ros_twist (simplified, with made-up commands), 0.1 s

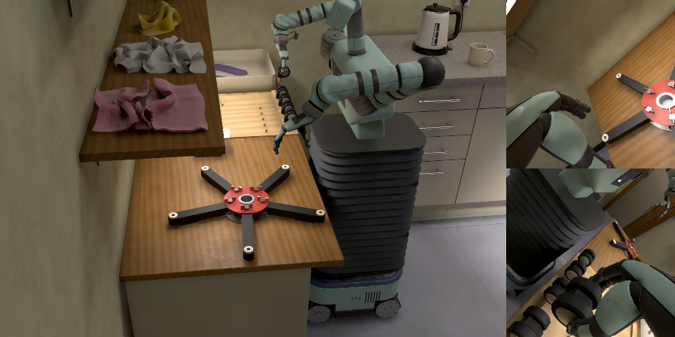R 253 -437 187, 8 -2 -100, -1 100 -2, 38, tips 13 12 105, 20 63 105, 5 63 105. L 360 467 313, 0 0 -100, -98 -18 0, 81, tips 13 10 103, 18 -89 104, 3 -90 105. Base. Camera 610 1846 1123, -8 -84 -54, -100 10 0

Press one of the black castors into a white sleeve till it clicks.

right_twist: {linear: {x: 0.000, y: 0.000, z: 0.000}, angular: {x: 0.00, y: 0.00, z: 0.00}}
right_gripper: {position: 0.024}
right_thumb: {thumb_x: 0.000, thumb_y: 0.000, thumb_z: 0.000}
right_index: {index_x: 0.000, index_y: 0.000, index_z: 0.000}
right_middle: {middle_x: 0.000, middle_y: 0.000, middle_z: 0.000}
left_twist: {linear: {x: 0.006, y: 0.002, z: -0.003}, angular: {x: 0.00, y: 0.00, z: 0.00}}
left_gripper: {position: 0.081}
left_thumb: {thumb_x: 0.000, thumb_y: 0.000, thumb_z: 0.000}
left_index: {index_x: 0.000, index_y: 0.000, index_z: 0.000}
left_middle: {middle_x: 0.000, middle_y: 0.000, middle_z: 0.000}
cmd_vel: {linear: {x: -0.006, y: 0.248}, angular: {z: -0.01}}
